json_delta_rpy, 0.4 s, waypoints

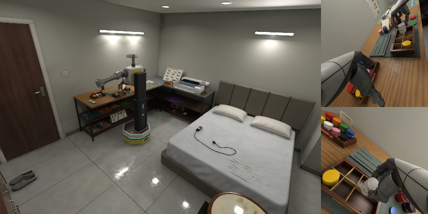R 461 -12 132, 0 0 -100, 100 5 0, 35, tips 14 25 134, 25 76 135, 7 75 135, -11 47 60. L 490 361 182, 0 0 -100, -69 72 0, 104, tips 9 10 133, 25 -112 135, 6 -113 135, -11 -113 131. Base. Camera -1954 1803 1179, 55 -72 -43, -78 -63 5

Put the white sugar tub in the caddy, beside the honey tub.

{"right": {"position": {"x": -27.4, "y": 62.2, "z": -3.9}, "rotation": {"roll": -0.1, "pitch": 0.2, "yaw": 1.5}, "grip": 0.19, "thumb": {"thumb_x": 3.9, "thumb_y": 40.3, "thumb_z": -15.7}, "index": {"index_x": -2.7, "index_y": -21.9, "index_z": -6.9}, "middle": {"middle_x": -0.8, "middle_y": -20.0, "middle_z": -8.0}, "ring": {"ring_x": 0.0, "ring_y": 0.1, "ring_z": 0.0}}, "left": {"position": {"x": -0.1, "y": 0.1, "z": 0.2}, "rotation": {"roll": 0.0, "pitch": -0.1, "yaw": 0.0}, "thumb": {"thumb_x": 0.0, "thumb_y": -0.1, "thumb_z": 0.0}, "middle": {"middle_x": 0.0, "middle_y": 0.1, "middle_z": 0.0}}}
